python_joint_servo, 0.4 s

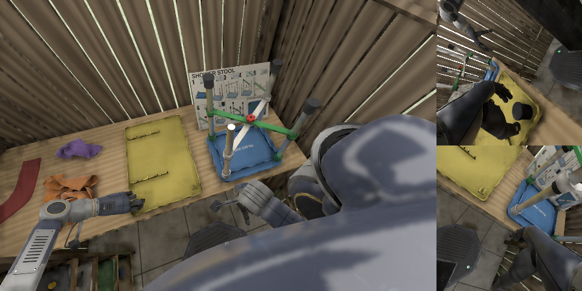R joints -14 -44 -11 133 -20 -81 36, 167 -168 927, -40 2 -92, 88 -26 -39, 96, tips 15 -12 123, 21 106 124, 4 106 125, -13 107 122, -28 104 102. L joints 80 44 -103 75 97 -70 -131, 387 214 862, 32 -25 -91, 41 91 -11, 52, tips 15 -13 124, 24 -80 125, 7 -80 126, -10 -41 66, -22 -40 59. Torso joints 725. Base. Head -27 59. Camera 92 -30 1571, 47 -23 -85, -45 -89 0
right.servo_j([-0.240, -0.769, -0.195, 2.325, -0.352, -1.419, 0.634])
right.gripper.move(0.096)
right.move_thumb(0.015, -0.012, 0.123)
right.move_index(0.021, 0.106, 0.124)
right.move_middle(0.004, 0.106, 0.125)
right.move_ring(-0.013, 0.107, 0.122)
right.move_little(-0.028, 0.104, 0.102)
left.servo_j([1.395, 0.764, -1.794, 1.310, 1.697, -1.228, -2.280])
left.gripper.move(0.052)
left.move_thumb(0.015, -0.013, 0.124)
left.move_index(0.024, -0.080, 0.125)
left.move_middle(0.007, -0.080, 0.126)
left.move_ring(-0.010, -0.041, 0.066)
left.move_little(-0.022, -0.040, 0.059)
torso.move(0.725)
base.move(0.000, 0.000, 0.000)
head.move(-0.463, 1.022)

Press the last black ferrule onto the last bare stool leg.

right.servo_j([-0.240, -0.769, -0.195, 2.324, -0.352, -1.417, 0.635])
left.servo_j([1.364, 0.730, -1.798, 1.217, 1.702, -1.201, -2.353])
left.move_little(-0.021, -0.039, 0.059)
